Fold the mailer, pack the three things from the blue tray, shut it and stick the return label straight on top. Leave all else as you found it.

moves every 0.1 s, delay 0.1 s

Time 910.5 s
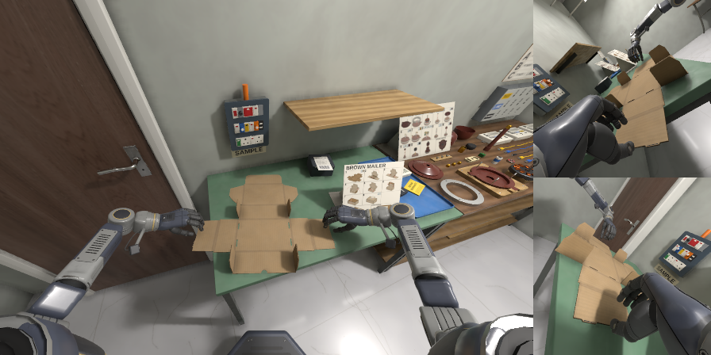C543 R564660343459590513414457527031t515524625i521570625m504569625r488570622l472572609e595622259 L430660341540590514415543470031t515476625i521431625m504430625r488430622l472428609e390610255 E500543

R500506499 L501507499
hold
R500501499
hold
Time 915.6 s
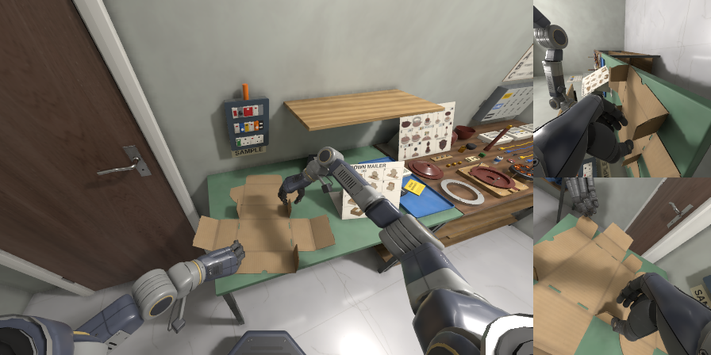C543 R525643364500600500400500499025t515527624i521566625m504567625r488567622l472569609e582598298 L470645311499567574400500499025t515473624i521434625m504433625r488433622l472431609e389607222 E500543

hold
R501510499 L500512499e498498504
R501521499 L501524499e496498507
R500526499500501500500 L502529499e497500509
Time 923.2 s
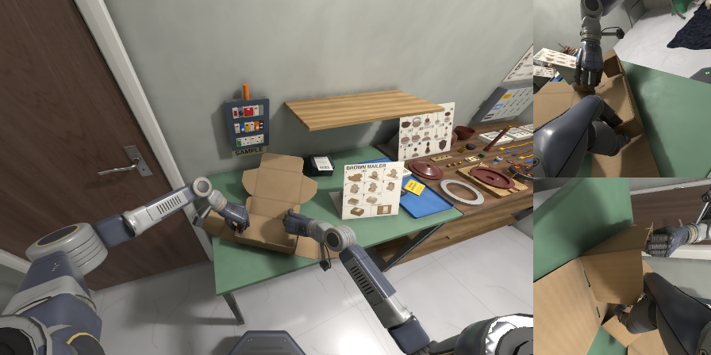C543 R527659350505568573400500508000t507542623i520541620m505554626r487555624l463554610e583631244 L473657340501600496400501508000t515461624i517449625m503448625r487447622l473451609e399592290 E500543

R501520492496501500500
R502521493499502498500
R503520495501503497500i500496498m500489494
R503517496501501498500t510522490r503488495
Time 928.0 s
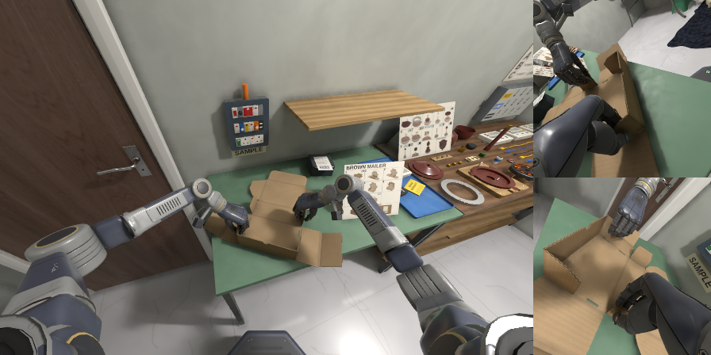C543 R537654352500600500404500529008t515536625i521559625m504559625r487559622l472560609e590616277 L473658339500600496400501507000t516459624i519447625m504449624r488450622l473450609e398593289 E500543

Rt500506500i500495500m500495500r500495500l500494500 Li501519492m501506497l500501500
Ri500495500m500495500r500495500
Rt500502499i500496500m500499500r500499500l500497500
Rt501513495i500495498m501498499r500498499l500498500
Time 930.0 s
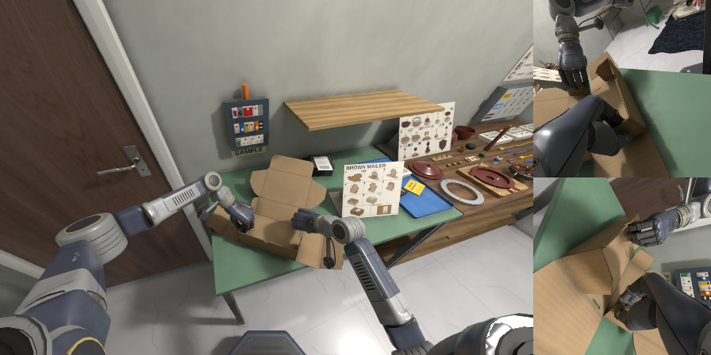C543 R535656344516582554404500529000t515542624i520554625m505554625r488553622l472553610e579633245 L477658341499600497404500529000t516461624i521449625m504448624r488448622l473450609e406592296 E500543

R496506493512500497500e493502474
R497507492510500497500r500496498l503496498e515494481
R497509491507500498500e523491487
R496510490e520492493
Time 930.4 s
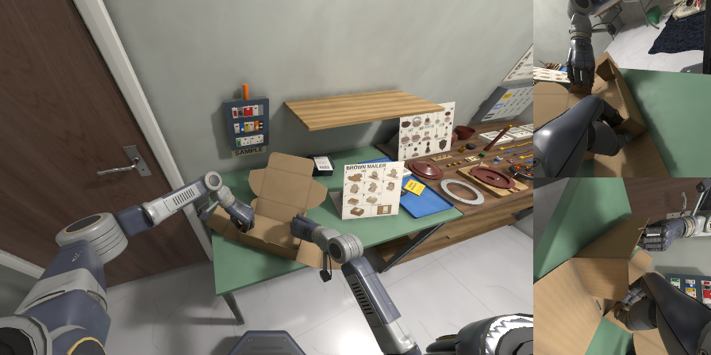C543 R534657342521571567404501529000t515542624i520554625m505554625r487553622l472554610e575635233 L477658341499600496404500529000t516461624i521449625m504448624r488448622l473450609e406592296 E500543

R496511491e515494497 Lt499472487r500505498l500501500
R496512492e512495498
R497513492e511495499
R498514493t506528487l501498499e511496500
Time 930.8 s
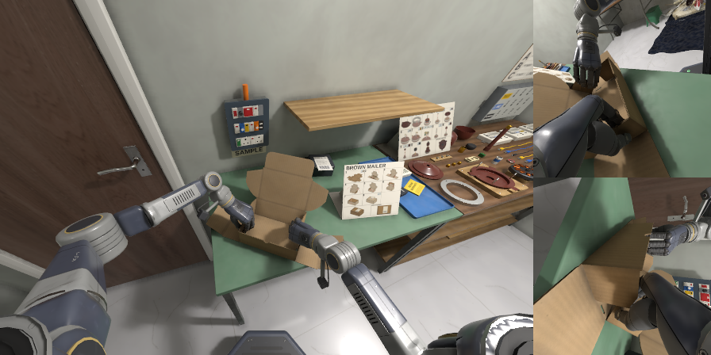C543 R533659340521569569404500529000t513541624i520554625m505554625r487553621l473553609e582632231 L477658342499600497404500529000t516461624i521449625m504448624r487449622l473451609e407592296 E500543

R499515493498500501500e510496500
R499515494e509496501 Li499517491m501505498r501506497l500499500
R500514495500501499500t508528487i500485493l499499500e506497500
R500513496503502497500e502498497
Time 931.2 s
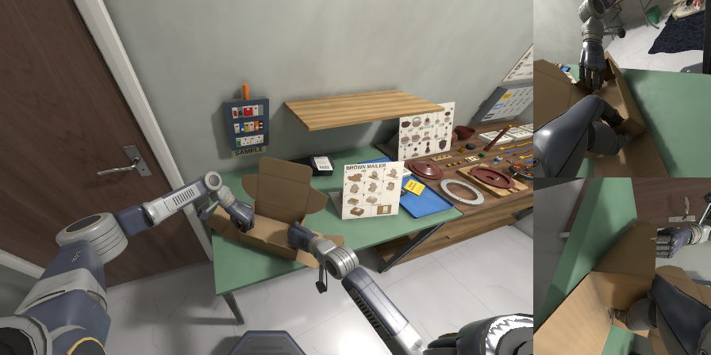C543 R532662338521569569404500529000t513542624i520555625m505554625r487552621l474552609e585630231 L477658342499600497404500529000t516461624i520449625m505448624r487449622l473451609e407592296 E500543

R501513496503502496500t505528487i499485494l499500500e500499496 Li500515493m500503499
Re500500497
hold
R501513497 L502501499i499517492m500504498l500501500
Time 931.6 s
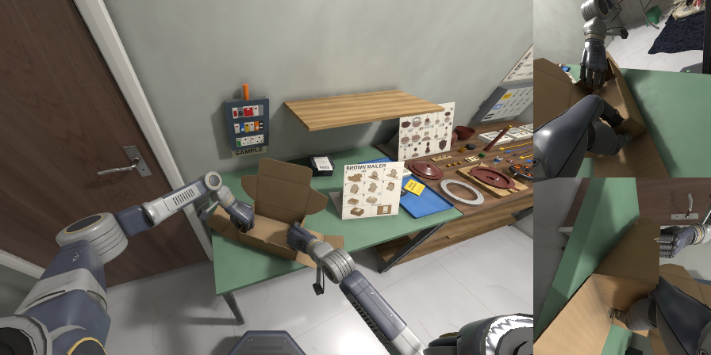C543 R532662338525567570405501532000t513542624i521555626m505554625r487552621l472553609e585630230 L477658342499600497404500529000t516461624i521449625m505448625r487449622l473450609e407592296 E500543

hold
R502513498502498498500 L502501498500498500500
R502513500502495498500e515492506 L502501495500496500500i500515493e495499497
R503512502503493498500e522489511 L503501493500494500500e492499494
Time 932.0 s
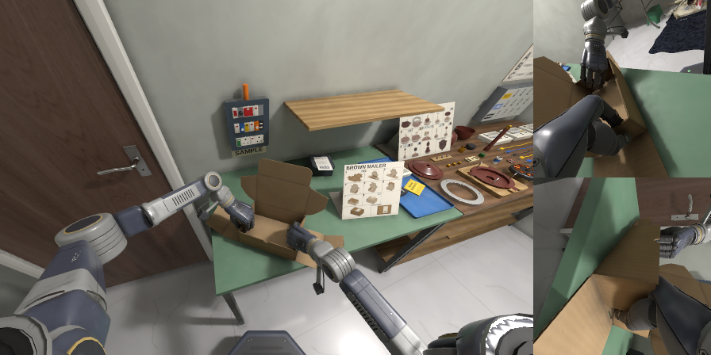C543 R531662338523568570405501531000t513542624i521556626m505554625r487552621l473553609e586630231 L477658341499600497404500527000t515461624i519449625m505448625r487449622l473451609e406592296 E500543

R505512504503493498500 L503501493500493499500e492501493
R506512506503493498500 L503501493500493499500t500472487i497518490r502507497l500499500
R506512507502493499500 L503500493500493500500
R505512508502492499500 L503500494500493500500
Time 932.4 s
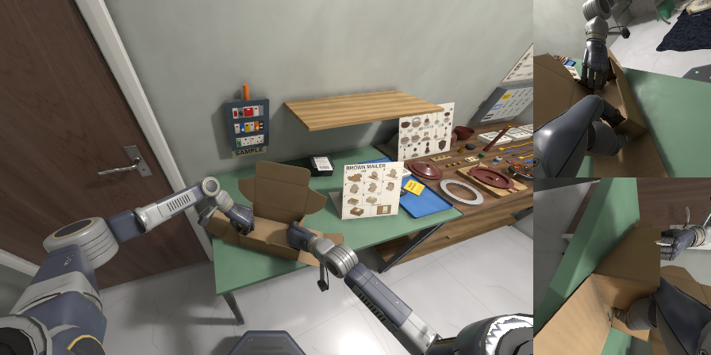C543 R531663340517567572402501521000t514543624i521557626m505554625r487551621l472553609e594626237 L478659339499600497402500518000t515461624i521450625m505448625r487448623l473451609e403592294 E500543

R506511509502492499500 L503500494500493500500i499515493
R505511508502493499500 L503500494500493500500
R505511508502493499500 L503500494500494500500
R504511508502492499500 L502500493500494500500t502472487i498517491l500501500
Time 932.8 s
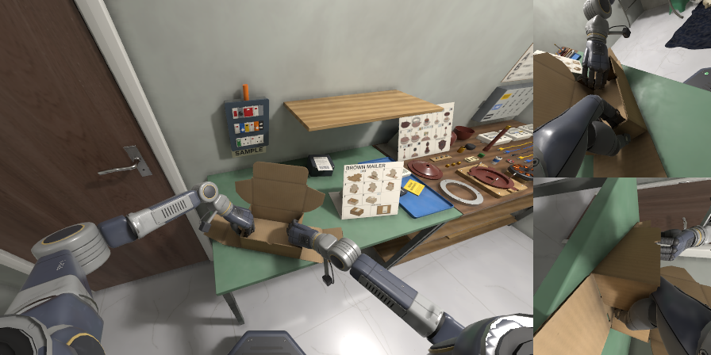C543 R531663342510567574401501512000t514543624i521557626m505554625r487551621l472553609e603619246 L478659336499600496400500508000t515461624i522450625m505448625r488448623l473450609e400593291 E500543

R504511509502492499500 L502500493500493500500
R504512509502492499500 L502500494500493499500
R505512509502493499500 L502500495501493499500i500514493
R505511508502495499500 L501500496501495500500
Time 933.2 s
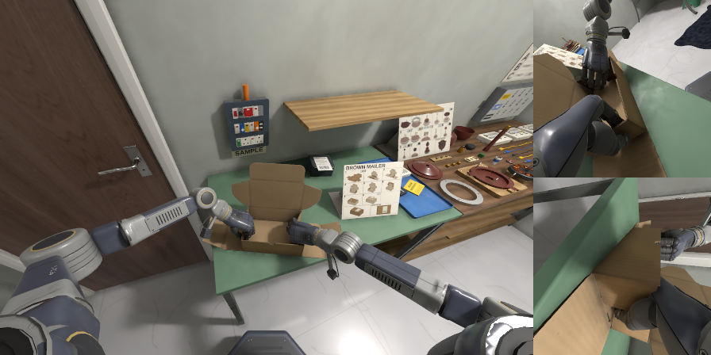C543 R531663345502567574400501501000t514543624i521557626m505554625r487551621l472553609e611607258 L479659333500600496400500498000t514461624i519450624m505448625r488448623l473451609e397593288 E500543

R505511505502497499500
hold
R504511503
hold
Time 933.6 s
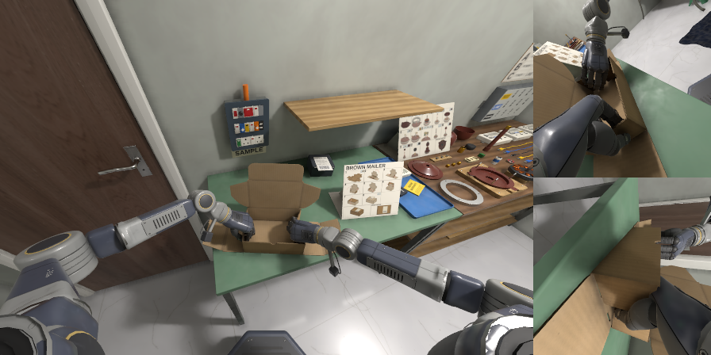C543 R531663346500567574400501499000t514543624i521557626m505554625r487551621l472553609e613600264 L479659332500600497400500495000t514461624i519449625m505448625r488449622l473451609e396594286 E500543

hold
R504511503500499499500 L506499501500499500500
R504510503499499499500 L510499500t502478491i500512495m500503498r501505498l500499500e504497507
L509498500t501492498i500503499m500501500r500502499l500499500
Lt500500499i500498500m500499500r500500499
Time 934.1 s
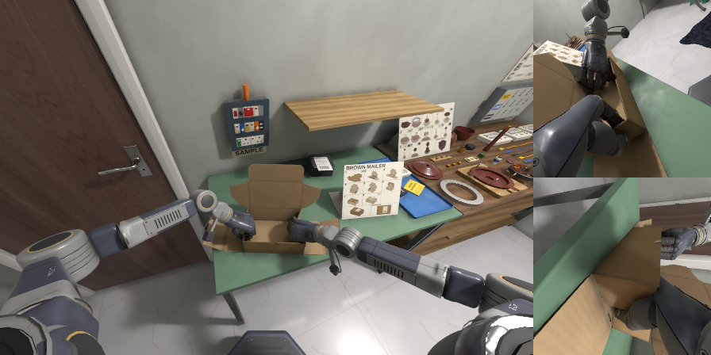C543 R531663346500568573400502498000t514543624i521558626m505554625r487551621l472553609e614598266 L480658332500600496400500495000t514462624i519450624m505448625r488448623l473451609e396593288 E500543

Lt500501499i500496500m500498500r500499499l500498500
L502500500t500501499i500495501m500496500r500497500l500497500
Lt500501499i500494500m500495500r500496500l500495500
Lt501504500i501492501m500492501r501493499l499486501
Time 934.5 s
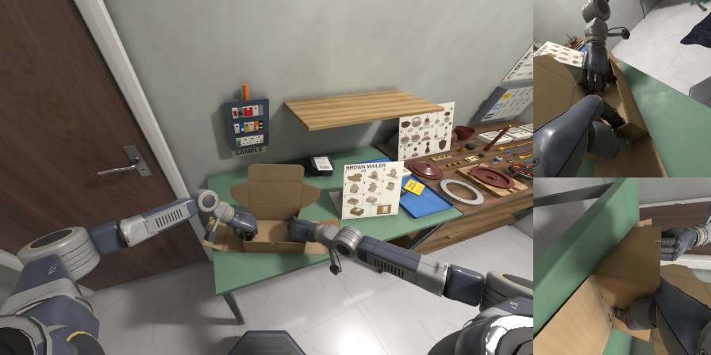C543 R531663346500568573400502498000t514543624i521558626m505554625r487551621l472553609e613598266 L481658332500600497400500495004t514466624i519448624m505447625r488446622l473450609e396592288 E500543

Lr500493499l500488500
Li501495501m499496500
Lt501500500i501498500
L499499501500501500500t500502500i501496500m499496500r500496500l500496500
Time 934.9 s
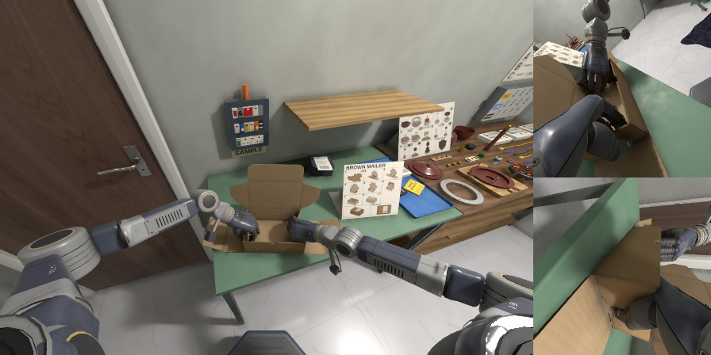C543 R531663346500568573400502498000t514543624i521558626m505554625r487551621l472553609e613598266 L481658332500600497400500495016t515470624i520439625m505438625r488438622l473436609e396592288 E500543

L496496506504505500500t500505500i501493500m500493500r500493500l500493500
L494494513508509500500r500494500
L495493524511507500500
L499494530512503500500
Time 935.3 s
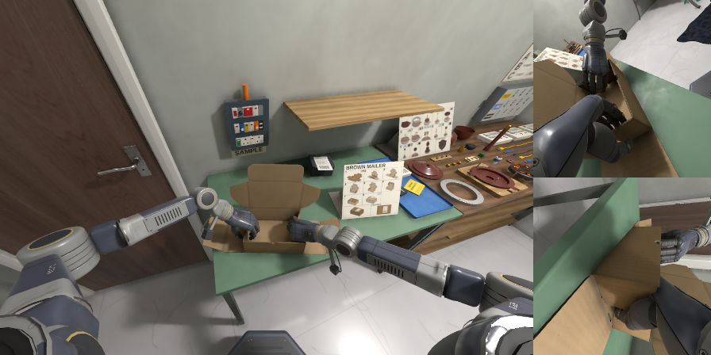C543 R531663346500568573400502498000t514543624i521558626m505554625r487551621l472553609e613598266 L480656335500600503400500502026t515473624i521433625m504433625r488432622l473430609e396592288 E500543

L505496521512500500500e503497505
L511499507510500500500
L514499499508500500500
L513498497507500500500
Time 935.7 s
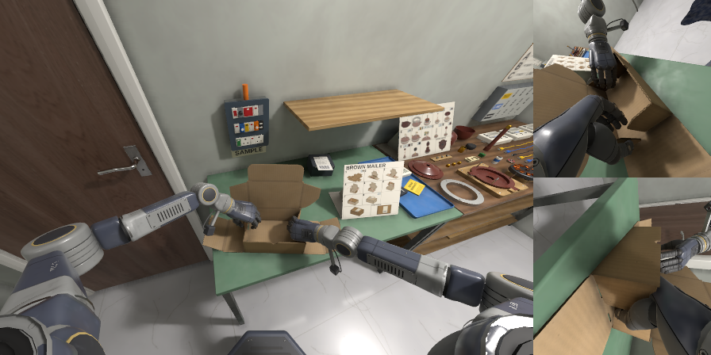C543 R531663346500568573400502498000t514543624i521558626m505554625r487551621l472553609e613598266 L481655344501598518400500504028t515474624i521432625m504431625r488431622l473429609e398591290 E500543

L506490498506500499500
L497480498505500499500
L490472498504500500500e486484493
L483469497503500499500t500495500i500504500m500504500r500504500l500504500e483483489
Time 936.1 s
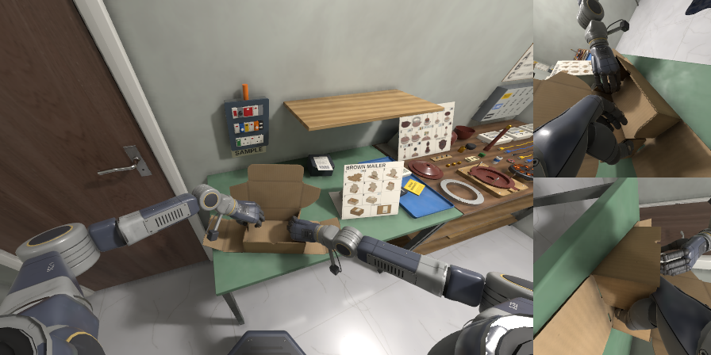C543 R531663346500568573400502498000t514543624i521558626m505554625r487551621l472553609e613598266 L484650344501596528400500504028t515475624i521432625m504431625r488431622l473429609e396590289 E500543

L469476499501499494500t500494500i500505500r500505500l500505500e478498473
L454487501500498489500i500505500m500504500r500505500e477515458
L447495503499497487500t500495500i500505500m500504500r500505500l500504500
L447499505499497487500t500496500i500505500m500504500r500505500l500504500
